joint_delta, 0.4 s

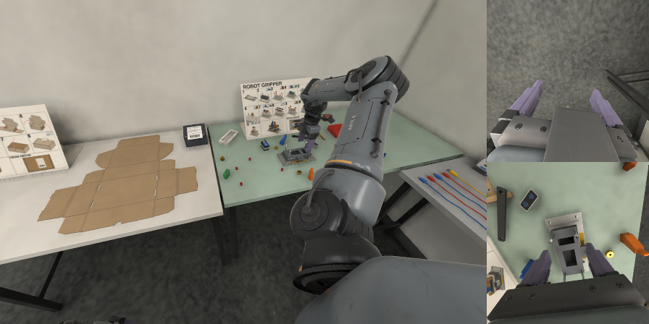R joints 43 127 -98 72 -49 39 29, -56 -819 887, 0 0 -100, -33 95 0, 67. L joints 27 -12 -37 83 18 -114 22, 487 -49 775, 0 0 -100, 0 -100 0, 94. Torso joints 309. Base. Head -84 44. Camera 169 -82 1447, 8 -72 -69, -99 -10 0

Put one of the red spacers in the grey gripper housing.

R511586629676401424639500 L500499500499500500500500 B500500500
